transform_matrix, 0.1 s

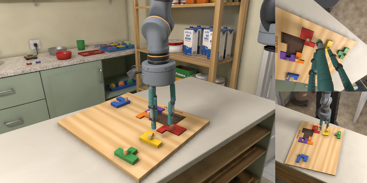R 477 175 83, -1 -2 -100, -97 26 0, 52. Camera 19 576 433, 76 -53 -37, -58 -81 -4
matrix: -0.259 -0.966 -0.005 0.477 -0.966 0.259 -0.020 0.175 0.021 0.000 -1.000 0.083; gripper: 0.052

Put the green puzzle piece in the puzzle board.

matrix: -0.259 -0.966 -0.005 0.471 -0.966 0.259 -0.014 0.226 0.015 0.001 -1.000 0.082
